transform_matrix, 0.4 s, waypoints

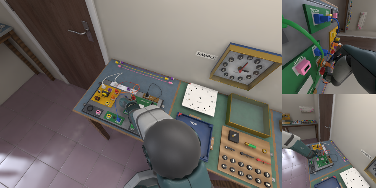R -17 639 31, 45 58 -68, -81 58 -4, 3, tips 16 33 107, 18 58 108, 7 44 65. Base. Head 77 58. Camera -45 240 743, 11 51 -85, 98 -22 0
matrix: -0.371 -0.812 0.451 -0.017 -0.568 0.583 0.582 0.639 -0.735 -0.040 -0.677 0.031; gripper: 0.003; thumb: 0.016 0.033 0.107; index: 0.018 0.058 0.108; middle: 0.007 0.044 0.065
base: 0.000 0.000 0.000
head: 1.350 1.019

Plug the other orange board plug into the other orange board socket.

matrix: -0.362 -0.821 0.442 -0.019 -0.483 0.571 0.664 0.633 -0.797 0.027 -0.603 0.031; gripper: 0.000; thumb: 0.018 0.041 0.103; index: 0.020 0.051 0.104; middle: 0.007 0.045 0.063
head: 1.348 1.019
